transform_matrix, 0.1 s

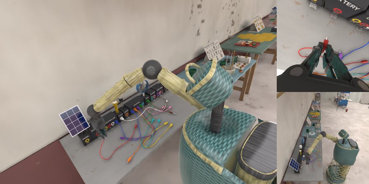R 727 271 126, -1 -1 -100, 10 -99 1, 12. Base. Camera -153 532 976, 68 -51 -52, -66 -74 -14
matrix: 0.995 0.102 -0.014 0.727 0.102 -0.995 -0.013 0.271 -0.016 0.011 -1.000 0.126; gripper: 0.012
base: 0.000 0.000 0.000

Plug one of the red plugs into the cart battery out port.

matrix: 1.000 0.025 0.001 0.765 0.025 -1.000 -0.011 0.269 0.001 0.011 -1.000 0.080; gripper: 0.000
